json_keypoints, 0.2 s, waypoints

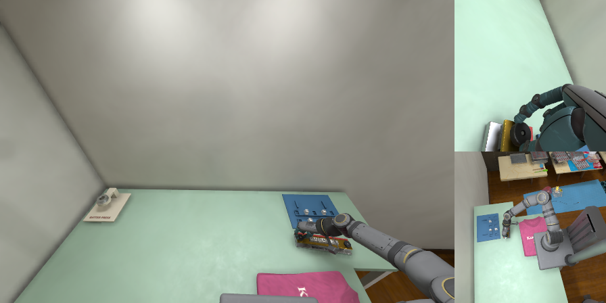R 404 -157 844, 0 -1 -100, 60 80 -1, 4, tips 2 28 104, 26 51 105, 5 38 58. Base. Camera 27 161 1576, 81 3 -58, 3 -100 0
{"arm": {"points": [404.8, -156.5, 964.3, 397.2, -166.8, 844.4, 411.3, -147.8, 844.2], "thumb": [2.0, 27.9, 104.1], "index": [25.8, 50.6, 105.2], "middle": [5.2, 37.6, 58.0]}, "base": [0.0, 0.0, 0.000]}

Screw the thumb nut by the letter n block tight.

{"arm": {"points": [405.2, -156.4, 964.2, 398.8, -165.3, 844.3, 410.7, -149.2, 844.1], "thumb": [12.0, 34.9, 102.1], "index": [19.8, 42.6, 101.2], "middle": [5.2, 37.6, 57.3]}, "base": [0.0, 0.1, 0.000]}
